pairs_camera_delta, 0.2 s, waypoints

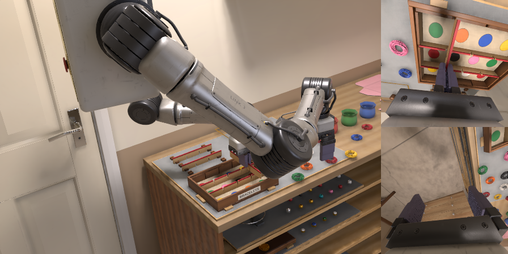R 358 58 1278, 11 90 43, -31 -38 87, 94. L 185 117 1525, 8 88 47, -86 30 -42, 2. Base. Camera 864, -11 -90 -43

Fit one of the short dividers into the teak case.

R: position x=+0 y=+0 z=+0 | L: position x=+1 y=+6 z=+4 rotation rx=+0.0 ry=-0.1 rz=-0.1 grip=-2
